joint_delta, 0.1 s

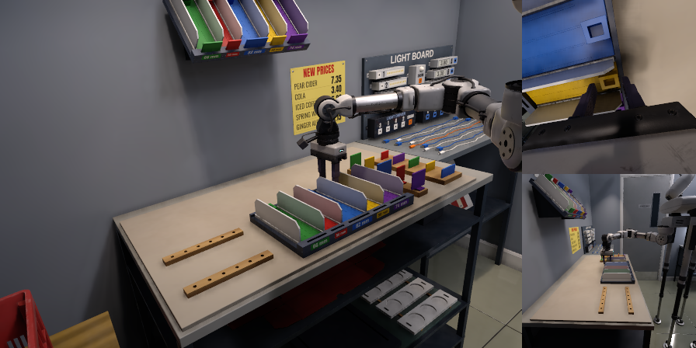R joints 45 95 -90 103 -86 89 -32, 739 59 69, 0 -1 -100, 100 1 0, 46. Torso joints 638. Base. Camera -8 740 484, 81 -47 -36, -53 -84 -9

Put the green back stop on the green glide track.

R501524528493531523500500
